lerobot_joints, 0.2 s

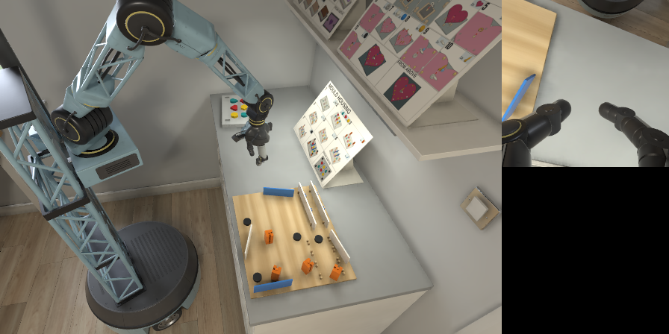R joints 58 38 38 116 -35 38 -80, 578 -261 131, 1 3 -100, 13 99 3, 36, tips 0 -31 176, 30 122 159, 0 28 178, -30 125 156. Torso joints 598. Camera 50 -967 966, 41 57 -71, 82 -57 1
{"j1.pos": 57.7, "j2.pos": 38.4, "j3.pos": 37.8, "j4.pos": 116.0, "j5.pos": -35.0, "j6.pos": 37.7, "j7.pos": -79.5, "grip.pos": 23, "thumb_x.pos": 0.0, "thumb_y.pos": -31.0, "thumb_z.pos": 175.6, "index_x.pos": 30.3, "index_y.pos": 122.1, "index_z.pos": 159.4, "middle_x.pos": 0.0, "middle_y.pos": 28.0, "middle_z.pos": 177.9, "ring_x.pos": -30.3, "ring_y.pos": 125.1, "ring_z.pos": 156.3, "t1.pos": 598.3}

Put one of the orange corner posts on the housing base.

{"j1.pos": 61.9, "j2.pos": 38.4, "j3.pos": 37.4, "j4.pos": 115.7, "j5.pos": -34.5, "j6.pos": 37.8, "j7.pos": -82.6, "grip.pos": 24, "thumb_x.pos": 0.0, "thumb_y.pos": -30.8, "thumb_z.pos": 175.7, "index_x.pos": 30.3, "index_y.pos": 125.3, "index_z.pos": 156.1, "middle_x.pos": 0.0, "middle_y.pos": 28.2, "middle_z.pos": 177.9, "ring_x.pos": -30.3, "ring_y.pos": 124.1, "ring_z.pos": 156.5, "t1.pos": 598.2}
